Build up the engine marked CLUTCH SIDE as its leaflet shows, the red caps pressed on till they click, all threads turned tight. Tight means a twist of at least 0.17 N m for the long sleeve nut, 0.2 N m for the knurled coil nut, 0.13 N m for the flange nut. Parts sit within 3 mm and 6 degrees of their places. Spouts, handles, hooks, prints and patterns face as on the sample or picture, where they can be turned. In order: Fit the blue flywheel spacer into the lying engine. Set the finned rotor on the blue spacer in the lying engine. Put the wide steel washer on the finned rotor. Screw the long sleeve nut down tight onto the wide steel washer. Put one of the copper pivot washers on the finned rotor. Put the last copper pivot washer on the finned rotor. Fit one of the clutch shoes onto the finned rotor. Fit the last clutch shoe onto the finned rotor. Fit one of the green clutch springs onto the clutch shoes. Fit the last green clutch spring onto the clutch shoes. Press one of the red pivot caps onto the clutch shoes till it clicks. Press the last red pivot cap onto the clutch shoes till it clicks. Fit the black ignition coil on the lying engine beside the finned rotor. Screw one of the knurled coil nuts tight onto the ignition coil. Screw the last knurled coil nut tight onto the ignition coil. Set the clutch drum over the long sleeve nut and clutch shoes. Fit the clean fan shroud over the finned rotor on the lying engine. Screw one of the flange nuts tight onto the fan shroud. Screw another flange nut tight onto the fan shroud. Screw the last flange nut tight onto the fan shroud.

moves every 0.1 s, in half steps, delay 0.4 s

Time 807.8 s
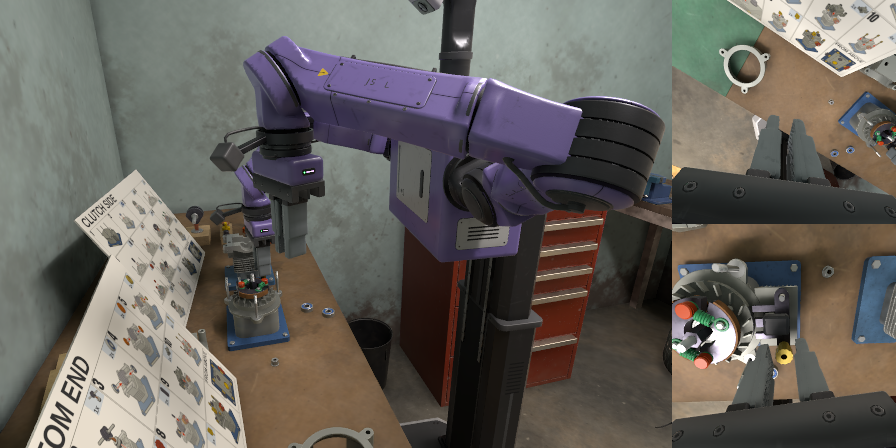C521 R456612466500600500449500586026e472538546 L487561377500600500435500576013e564523349

R500500500500416500500
hold
R500500500500488500500
R500500500
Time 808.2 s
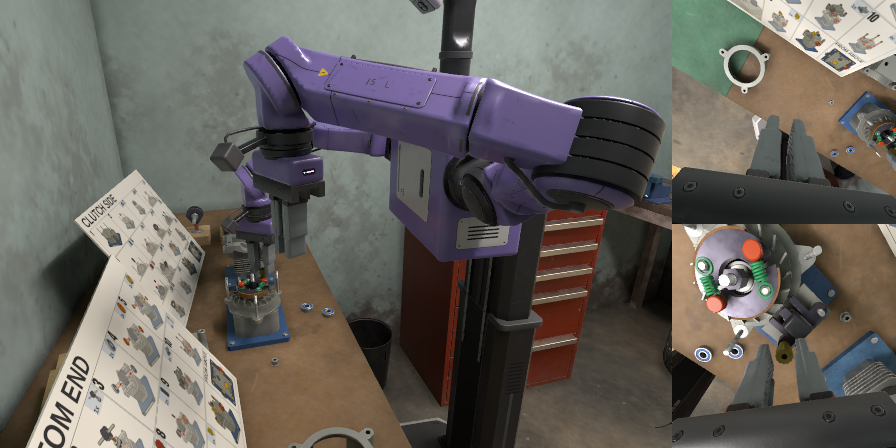C521 R456612466500600500401500516026e471546548 L487561378500600500435500576013e564523348

hold
hold
R500500500500500500474
hold
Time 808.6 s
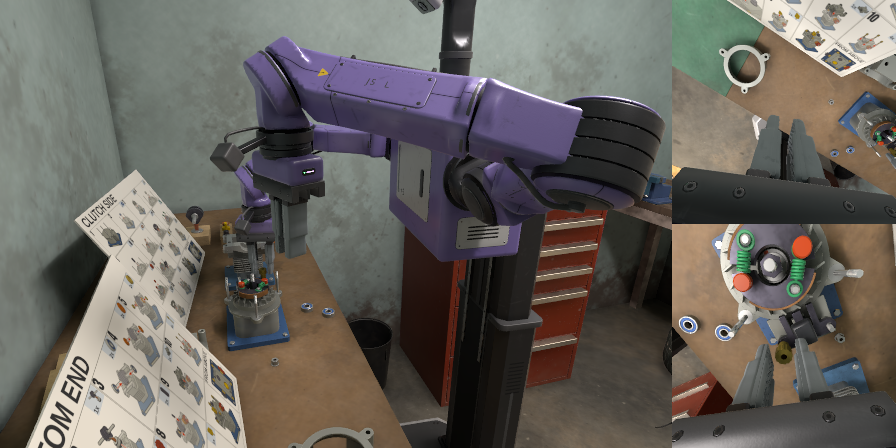C521 R456612466500600500400500498026e471547548 L487561377500600500435500576013e564523348

hold
hold
hold
hold
R500500500500546500500e501494504
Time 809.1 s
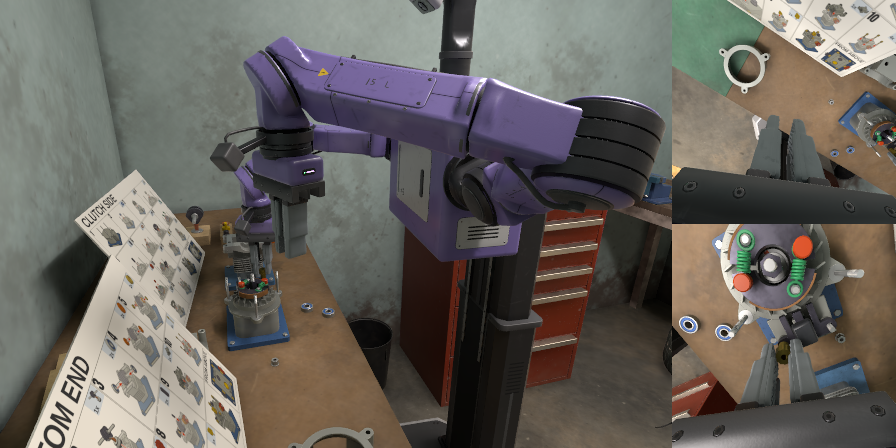C521 R456613466500600501400500498016e471547548 L487561378500600500435500576013e564523348

R500500500500590500500
R500500500500624500500
R500500500500630502500e503462496
R500500500500632502500
R500500500500632500500e504466493
R500500500500632500500
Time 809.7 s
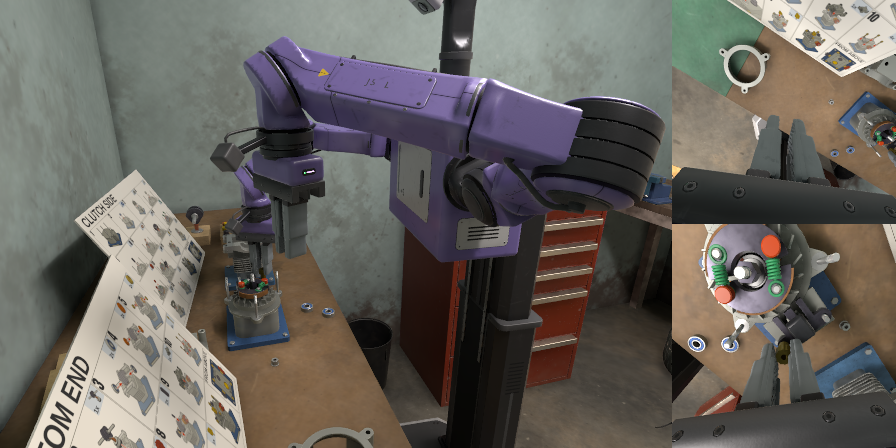C521 R456613466500600500408500539016e471544547 L487561378500600500435500576013e564523349

R500500500500632500500e506462491
R500500500500632500500
R500500500500632500500e507462485
R500500500500632500500
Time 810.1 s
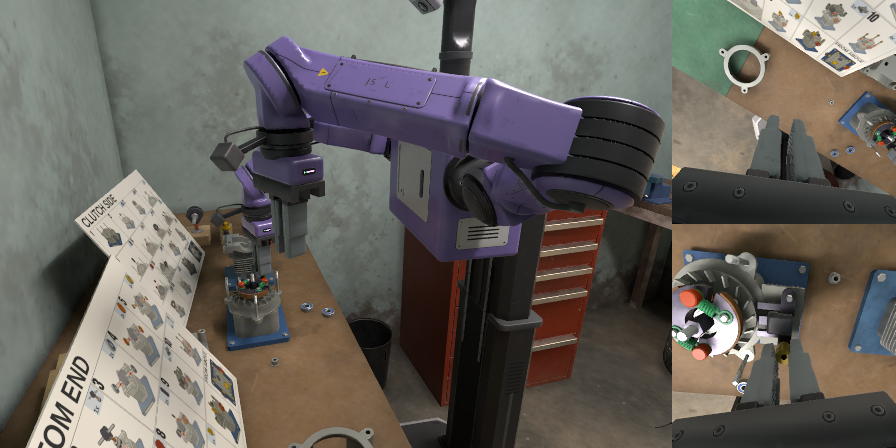C521 R456613466500600500464500593016e472538546 L487561378500600500435500576013e564523349

R500500500500634500500e510460482
R500500500500634500500
R500500500500632500500e513458478
R500500500500632500500
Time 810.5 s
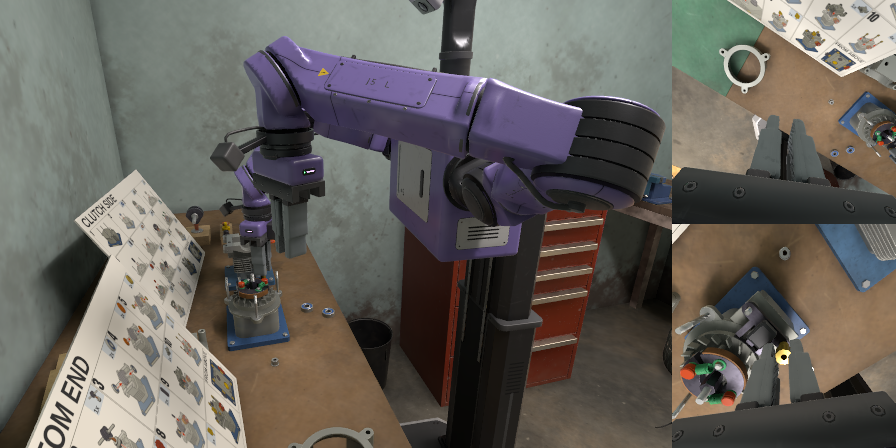C521 R456613466500600500534500594016e473532544 L487561378500600500435500576013e564523349

R500500500500632500500e518456473
R500500500500632500500
R500500500500632500500e521458468
R500500500500632500500
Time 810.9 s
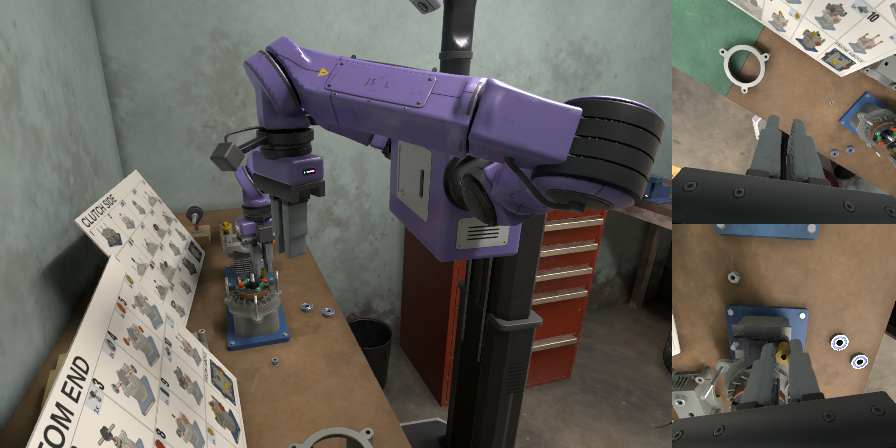C521 R456613466500600500595500531016e475523540 L487561378500600500435500576013e564523348

R500500500500626500500
R500500500500588500500e518474473
hold
hold
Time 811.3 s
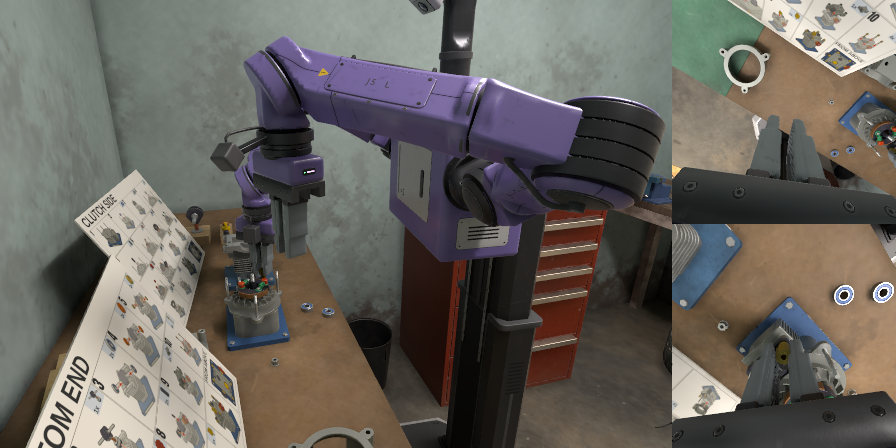C521 R456613466500600500588500452016e479515534 L487561378500600500435500576013e564523349

hold
R500500500500500500500
R500500500500508500500
R500500500500542498500
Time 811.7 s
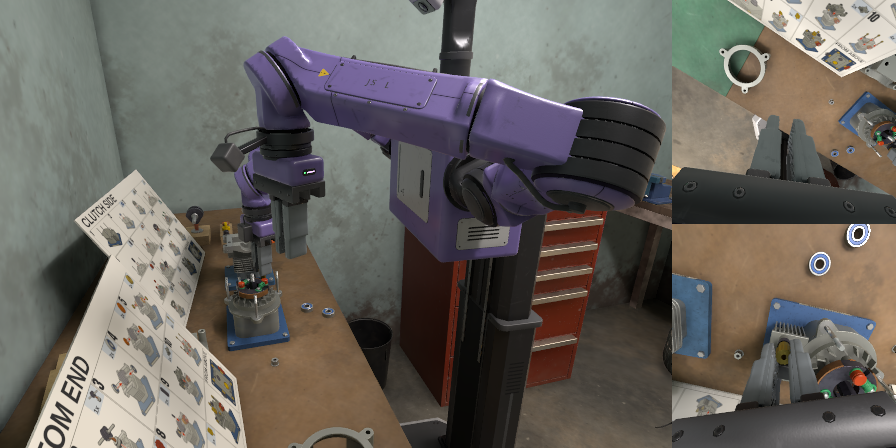C521 R456613466500600500563500423016e482511531 L487561377500600500435500576013e564523349

R500500500500580498500
R500500500500608500500e526470463
R500500500500618500500
R500500500502622500500
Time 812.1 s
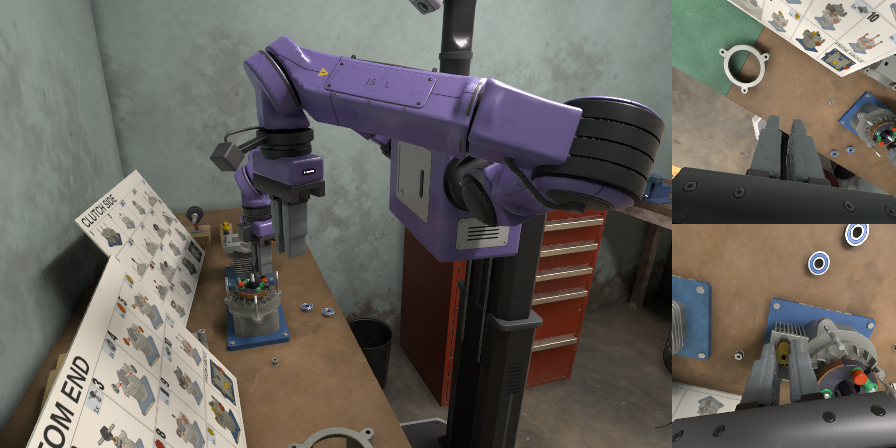C521 R456613466500600500558500418016e482510531 L487561378500600500435500576013e564523349

R500500500502622500500
R500500500502622500500e535476452
R500500502502620500500
R500500502502620500500
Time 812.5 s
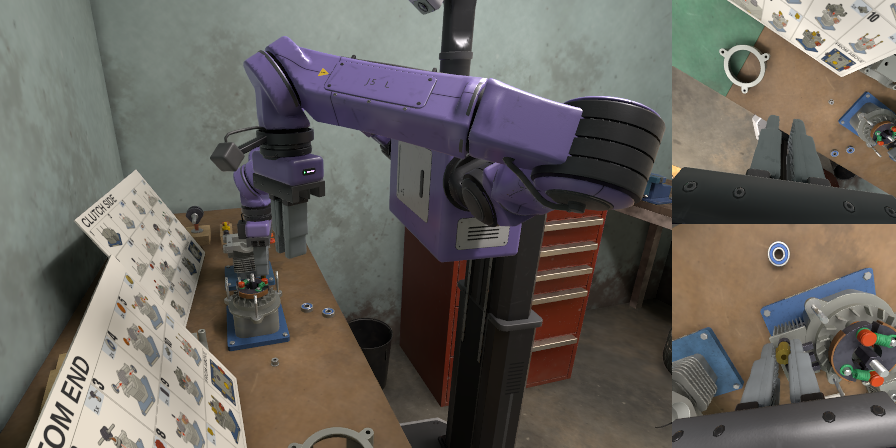C521 R456613466500600500502500400016e486506526 L487561378500600500435500576013e564523349

R500500502502622500500
R500500502502622500500e538488453
R500500502502614502500
R500500502502580502500
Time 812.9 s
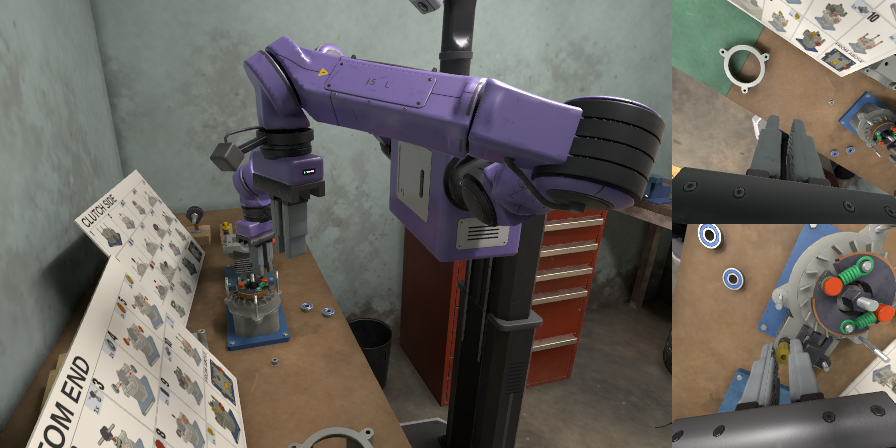C521 R456613466501600500427500432016e493501515 L487561377500600500435500576013e564523349

hold
hold
hold
R500500502500500500500
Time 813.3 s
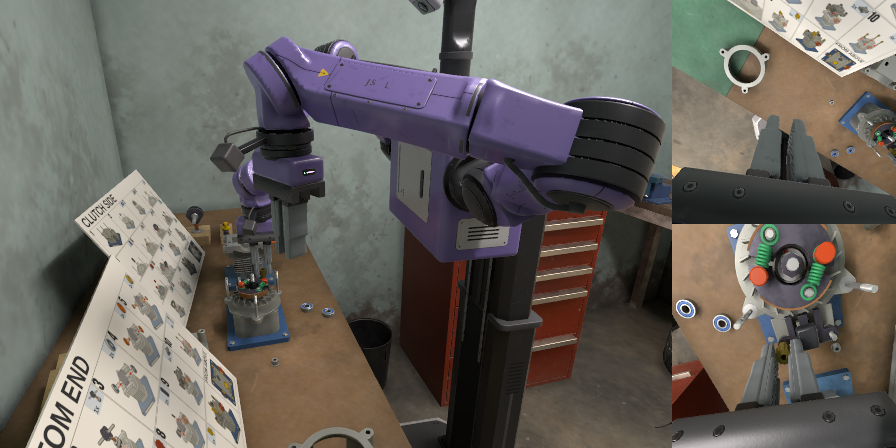C521 R456613466500600500401500488016e498499509 L487561377500600500435500576013e564523349

R500500502500500500510
hold
hold
hold
R500500498500492500500
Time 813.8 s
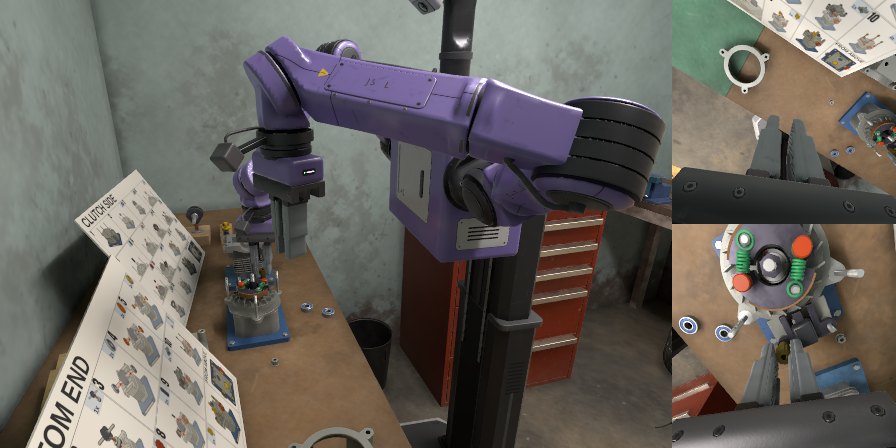C521 R456613466500600500400500498016e500499507 L487561377500600500435500576013e564523349

R500500498500456500500
R500500500500414500500
R500500500500384500500e462508547
R500500502500374500500
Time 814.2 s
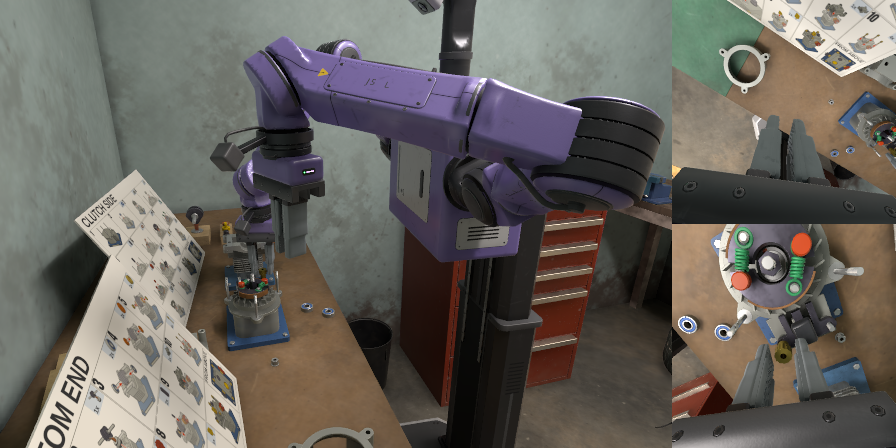C521 R456613466500600500400500498026e500499507 L487561378500600500435500576013e564523349

R500500500500372500500
R500500500500372500500e460522553
R500500500500372500500
R500500500500372500500
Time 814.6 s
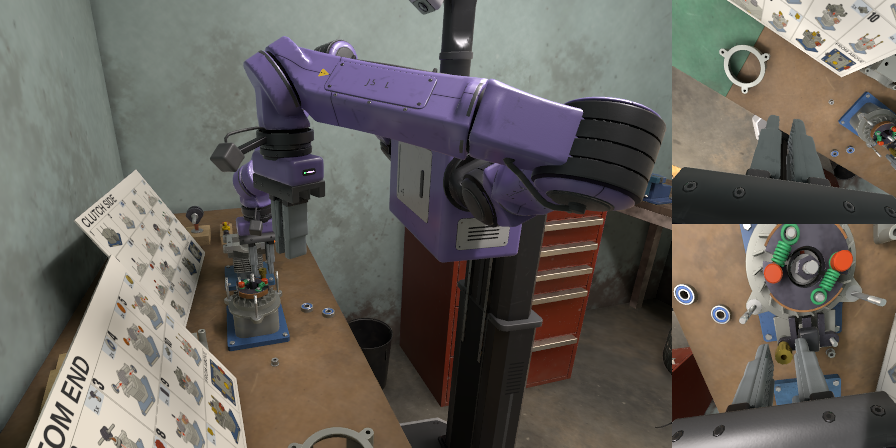C521 R456613466500600500414500449026e495500514 L487561377500600500435500576013e564523348

R500500502500374500500
R500500500500374500500e463536548
R500500500500372498500
R500500500500372498500
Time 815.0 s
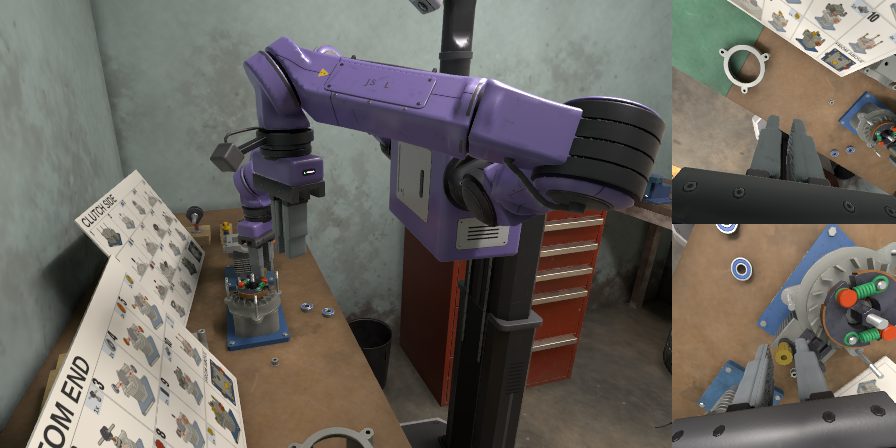C521 R456613466500600500475500403026e488504523 L487561377500600500435500576013e564523349

R500500502500372500500e469542541
R500500500500372500500
R500500500500372500500
R500500500500372500500e477546532
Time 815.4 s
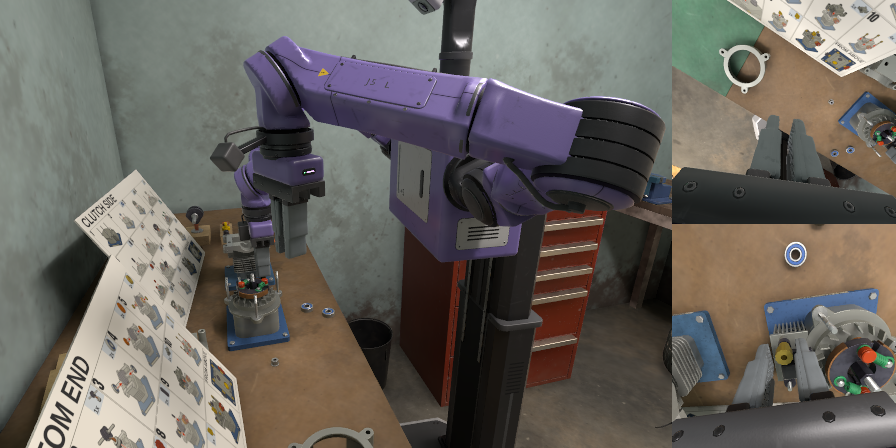C521 R456613466500600500551500414026e482511531 L487561378500600500435500576013e564523349

R500500500500372500500
R500500500500372500500
R500500500500372500500e484544525
R502500500500372500500
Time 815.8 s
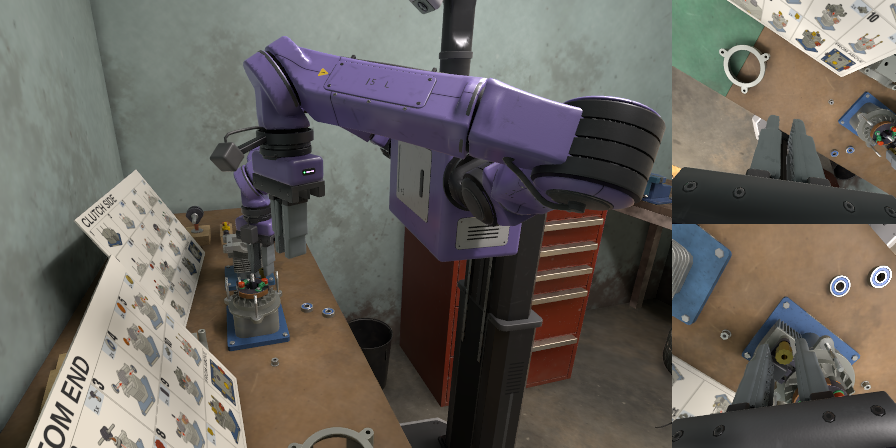C521 R456613466500600500597500475026e477518537 L487561378500600500435500576013e564523348

R502500500500372500500e486546526
R500500500500372500500
R500500500500374500500
R500500500500372500500e491542514
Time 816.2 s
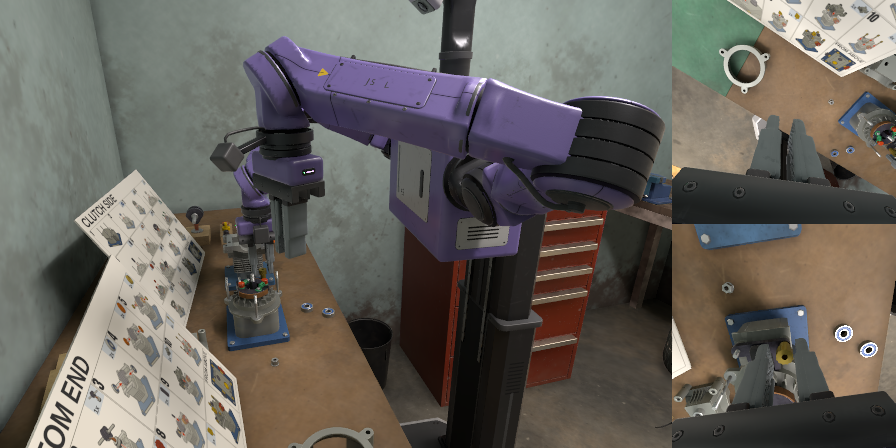C521 R456613466500600500586500551026e474526541 L487561378500600500435500576013e564523349

R500500500500372500500
R500500500500372500500
R500500500500372500500e495542515
R500500500500372500500
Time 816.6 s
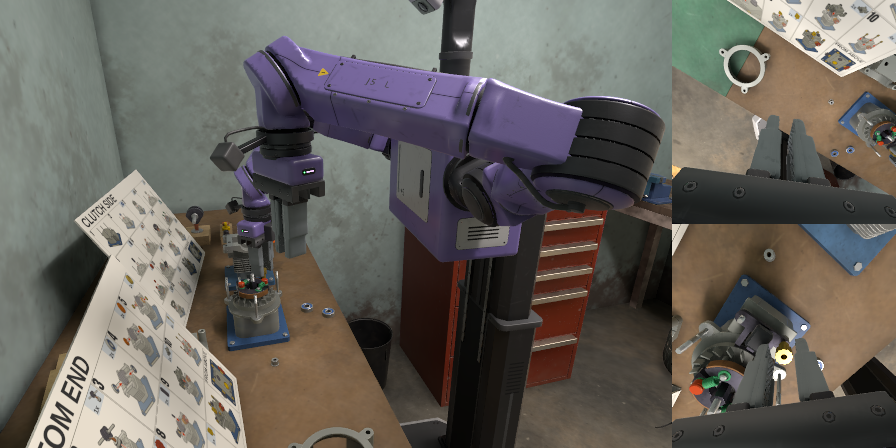C521 R456613466500600500525500597026e472533544 L487561378500600500435500576013e564523349

R500502500500372500500
R500500500500372500500e498536510
R500500500500372500500
R502500502500380498500e499536506
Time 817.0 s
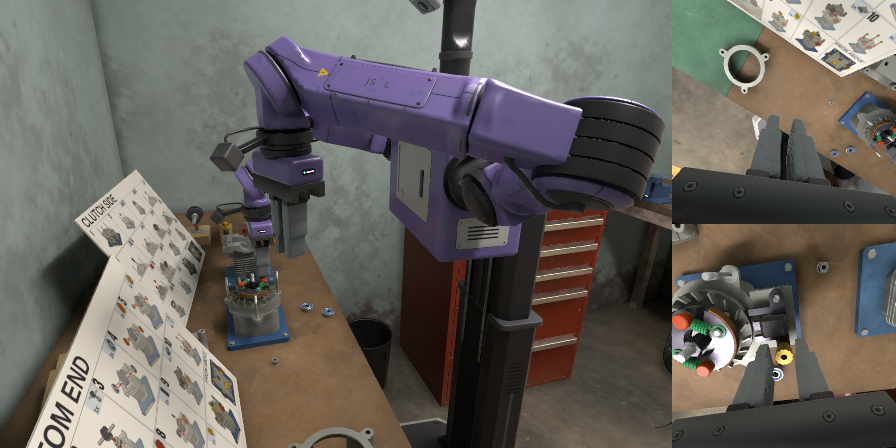C521 R456613466500600500458499591026e472538546 L487561378500600500435500576013e564523349

R500500502500416500500
R500500500500456500500
hold
hold
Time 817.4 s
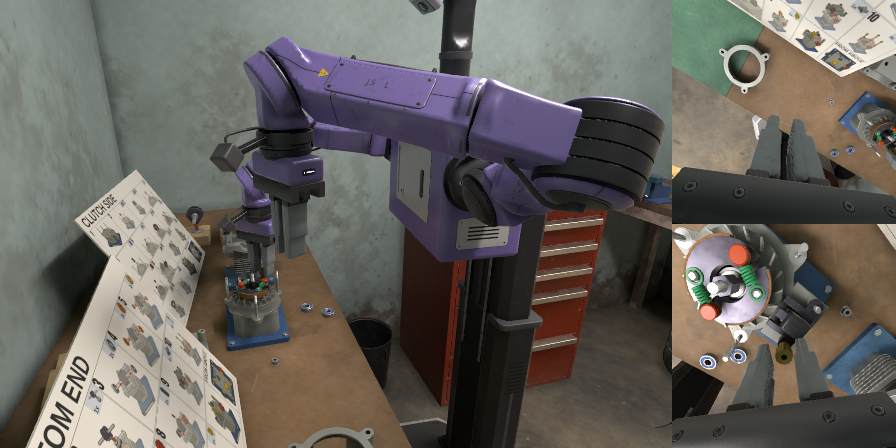C521 R456613466500600500403499525026e471547548 L487561377500600500435500576013e564523349

hold
R500500500500502500474
hold
hold
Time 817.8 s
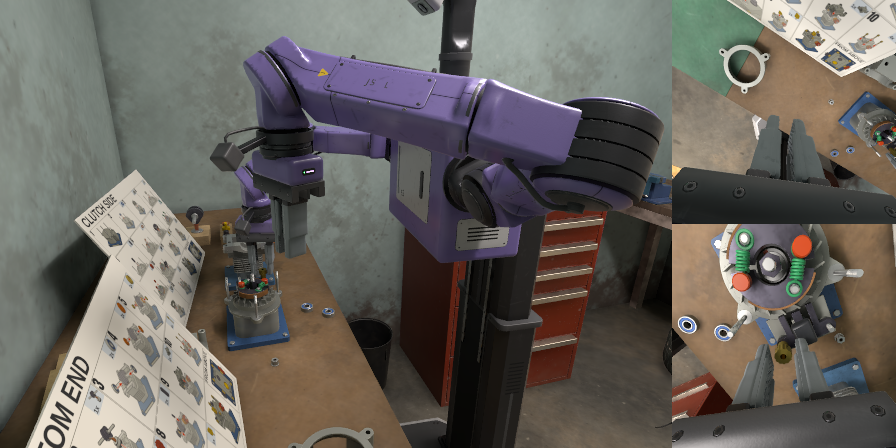C521 R456613466500600500400500497026e471548548 L487561378500600500435500576013e564523349

hold
hold
hold
R500500502500546500500
